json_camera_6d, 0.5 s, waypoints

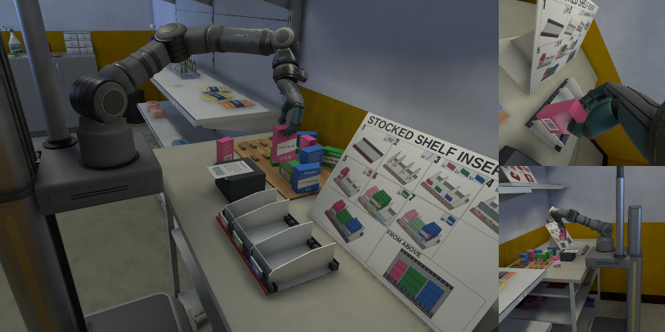R 90 -91 807, -27 90 34, 36 42 -83, 26, tips 12 19 104, 18 58 105, 3 57 106. Base. Camera 495, 3 -90 -44
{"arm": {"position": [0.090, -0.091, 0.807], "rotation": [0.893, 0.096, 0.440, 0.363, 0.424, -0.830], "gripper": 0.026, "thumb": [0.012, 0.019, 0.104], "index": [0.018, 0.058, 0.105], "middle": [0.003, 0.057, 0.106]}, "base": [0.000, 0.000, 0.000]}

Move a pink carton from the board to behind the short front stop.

{"arm": {"position": [0.039, -0.052, 0.771], "rotation": [0.902, 0.398, -0.166, -0.337, 0.409, -0.848], "gripper": 0.011, "thumb": [0.012, 0.028, 0.102], "index": [0.017, 0.053, 0.104], "middle": [0.003, 0.053, 0.105]}, "base": [0.000, 0.000, 0.000]}
